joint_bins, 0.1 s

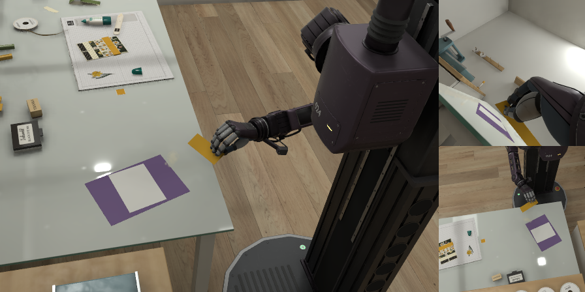R joints -49 10 6 125 147 -27 -136, 293 -144 811, 82 29 -50, 47 17 87, 0, tips 13 34 104, 18 44 105, 4 43 105, -11 41 103, -23 40 91. Torso joints 613. Camera 592 700 1664, -24 -69 -68, -96 25 9

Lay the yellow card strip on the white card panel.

131 129 126 128 126 132 129 0 128 128 128 128 128 128 128 128 128 128 128 128 128 128 128 128
